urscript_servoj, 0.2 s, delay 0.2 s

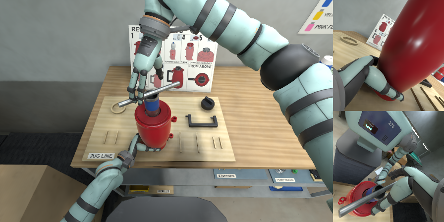R joints 91 24 -50 79 164 -124 -24, 383 43 1160, 0 0 -100, -85 52 0, 81, tips 13 -11 103, 20 89 104, 5 90 105. L joints -10 18 -28 115 32 -18 68, 380 45 890, 29 -93 -23, -95 -30 0, 81, tips 11 5 104, 17 -90 102, 3 -86 106. Torso joints 297. Base. Head 0 48. Camera 108 1 1419, 61 0 -79, 0 -100 0
servoj([1.5807, 0.4171, -0.8769, 1.3712, 2.8598, -2.1727, -0.4196]) # right
rq_move(0) # right
set_thumb([0.013, -0.011, 0.103]) # right
set_index([0.020, 0.089, 0.104]) # right
set_middle([0.005, 0.090, 0.105]) # right
servoj([-0.1674, 0.3160, -0.4937, 2.0064, 0.5566, -0.3140, 1.1830]) # left
rq_move(0) # left
set_thumb([0.011, 0.005, 0.104]) # left
set_index([0.017, -0.090, 0.102]) # left
set_middle([0.003, -0.086, 0.106]) # left
set_torso([0.297])
set_base([0.000, 0.000, 0.0000])
set_head([0.0007, 0.8382])

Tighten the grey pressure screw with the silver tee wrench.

servoj([1.5644, 0.4097, -0.8603, 1.3746, 2.8510, -2.1892, -0.4035]) # right
set_index([0.020, 0.089, 0.105]) # right
servoj([-0.1671, 0.3126, -0.4916, 2.0083, 0.5573, -0.3259, 1.1868]) # left
rq_move(47) # left
set_thumb([0.015, -0.050, 0.097]) # left
set_index([0.017, -0.061, 0.106]) # left
set_middle([0.003, -0.054, 0.102]) # left
